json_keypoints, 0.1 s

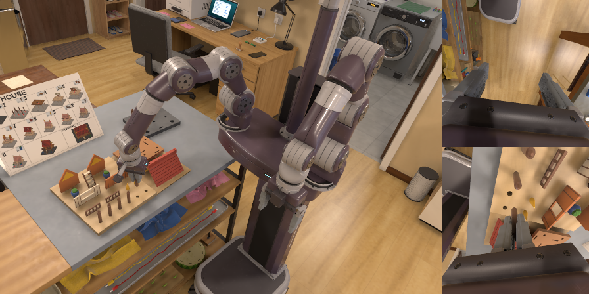R 409 -329 103, -21 -15 -96, 59 -81 0, 11. L 303 204 297, 0 -1 -100, 0 100 -1, 94. Base. Camera 904 459 1013, -60 -49 -63, -70 71 11
{"right": {"points": [434.9, -310.1, 218.6, 400.1, -316.1, 102.9, 418.2, -341.0, 102.8]}, "left": {"points": [302.5, 205.0, 417.5, 302.9, 261.3, 297.2, 302.8, 147.3, 297.8]}, "base": [0.0, 0.0, 0.000]}

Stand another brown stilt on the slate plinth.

{"right": {"points": [408.6, -346.9, 235.8, 376.8, -357.7, 120.1, 388.8, -373.7, 120.0]}, "left": {"points": [302.0, 204.5, 417.6, 302.6, 261.1, 297.4, 302.5, 147.1, 297.8]}, "base": [0.0, 0.2, 0.000]}
